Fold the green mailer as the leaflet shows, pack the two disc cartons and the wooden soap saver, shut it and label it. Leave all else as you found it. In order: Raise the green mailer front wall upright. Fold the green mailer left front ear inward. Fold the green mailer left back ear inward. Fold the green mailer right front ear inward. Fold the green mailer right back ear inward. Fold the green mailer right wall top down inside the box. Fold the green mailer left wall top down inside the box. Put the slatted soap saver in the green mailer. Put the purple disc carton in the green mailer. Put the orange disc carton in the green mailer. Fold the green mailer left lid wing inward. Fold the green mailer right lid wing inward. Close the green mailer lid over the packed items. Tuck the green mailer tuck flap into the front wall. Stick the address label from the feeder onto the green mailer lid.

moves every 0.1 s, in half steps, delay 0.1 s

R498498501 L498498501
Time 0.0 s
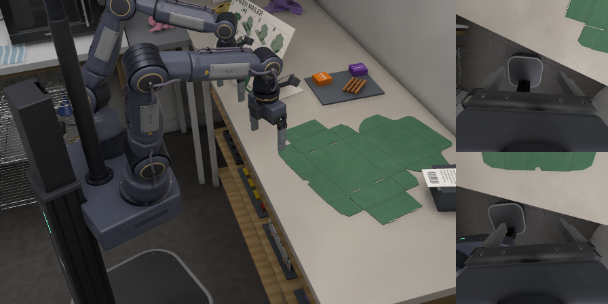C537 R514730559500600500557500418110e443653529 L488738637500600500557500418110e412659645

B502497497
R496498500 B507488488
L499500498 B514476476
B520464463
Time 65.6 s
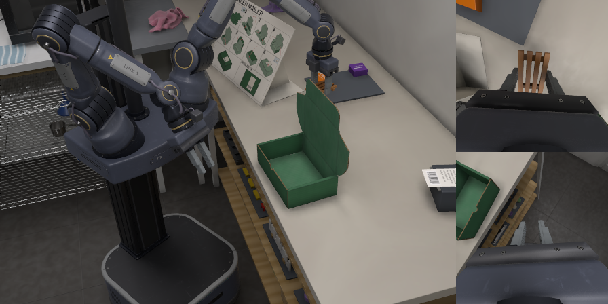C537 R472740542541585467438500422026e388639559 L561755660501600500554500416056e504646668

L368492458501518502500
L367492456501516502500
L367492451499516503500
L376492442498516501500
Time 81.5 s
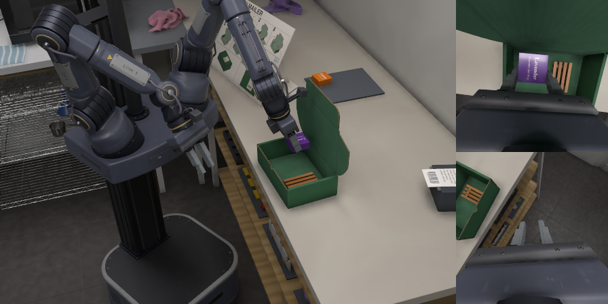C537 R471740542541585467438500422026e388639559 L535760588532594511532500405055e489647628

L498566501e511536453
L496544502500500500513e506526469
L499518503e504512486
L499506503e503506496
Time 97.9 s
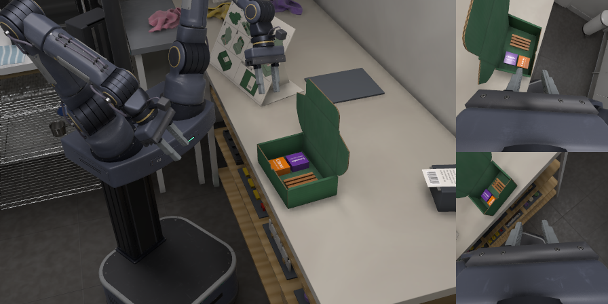C537 R459717531553585499465521409041e365637571 L518716598508585447414479454040e471638688

B514467551
B516463558
B518460565
B520456570
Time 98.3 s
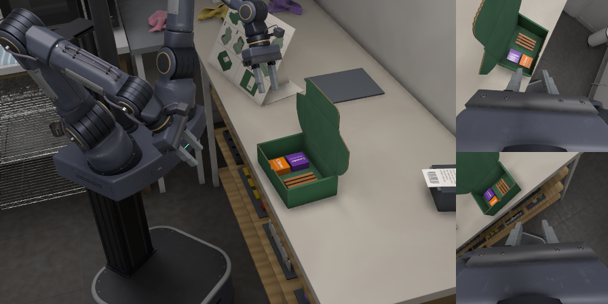C537 R470717525553585507480521404041e370637551 L517716601516585449422480441040e458638682

B522453576
L499500498 B522451579
B524448584
B524449582
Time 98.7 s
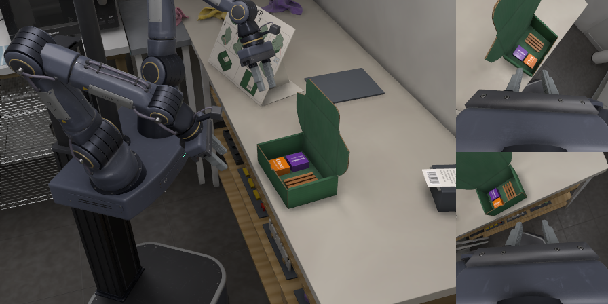C537 R487717520550585519502521402041e384637523 L517717604527585454438480425040e441638671

B524448583
B524448584
B524448583
B523451579
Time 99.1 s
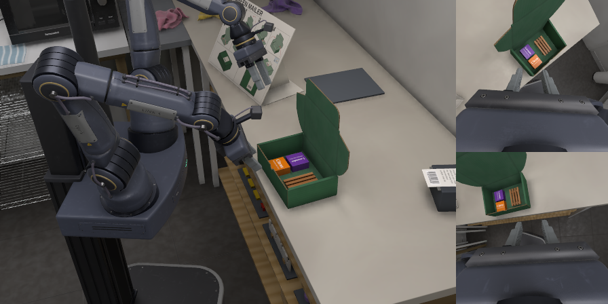C537 R507717519544584531526521406041e406637497 L515716608538585462458480412040e425638654

B521453575
B520456571
B518460565
B516463560
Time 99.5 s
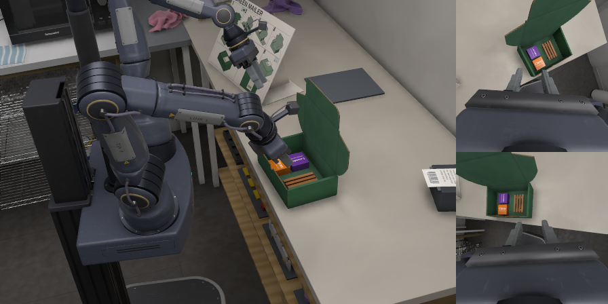C537 R524717522536584539546521414041e431637479 L513716611545585472478480405040e415638636

B514467553
B512471546
B510476537
R496498502 B507482527
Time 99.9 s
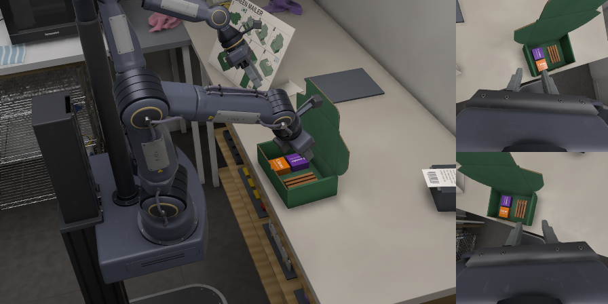C537 R536717527530585544558521421041e451637469 L511717612549585479492480402040e410638622

B505488518
B502495509
hold
hold
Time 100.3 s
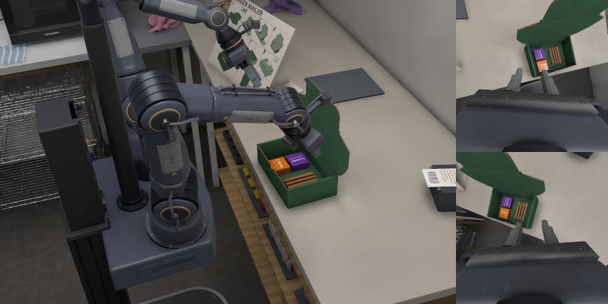C537 R539717528528585546562521424041e459637466 L510717613550585481497480402040e409638617

hold
hold
hold
R497504499 L497504499
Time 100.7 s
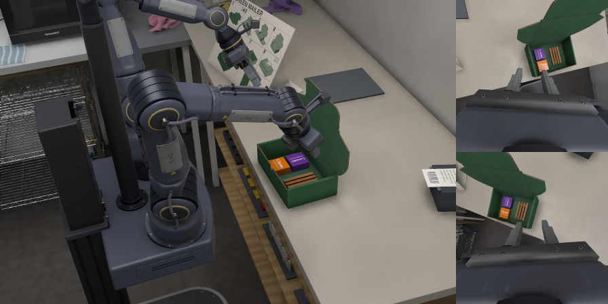C537 R539717529528585546562521424041e459637467 L510717613550585481497480402040e409638617

R497516499e500516500 L497516499e500516500
R497530499e500534500 L497530499e500534500
R497542499e500544500 L500542500e500544500
R500550500e504542500 L500550500e504542500
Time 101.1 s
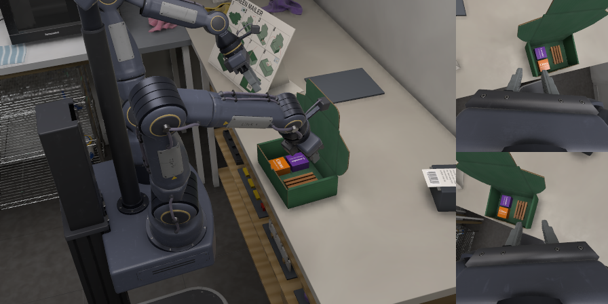C537 R538721529528585546562521424041e459640466 L510721613549585481497480402040e409641617

R499550498e504544500 L497550499e503544501
R499544498e501542502 L497544499e500542500
R497540499e500542500 L497540499e500542500
R497542499e500542500 L497540499e500542500
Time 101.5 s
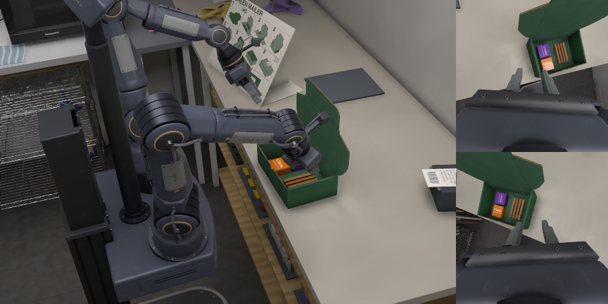C537 R539732528528585546562521424041e460649467 L510732613550585481497480402040e410650617

R496540502e500542500 L499538498e500542500
R497538499e500540500 L499538498e500540500
R497538499e500540500 L498540501e500540500
R499538498e500540500 L497540499e500540500
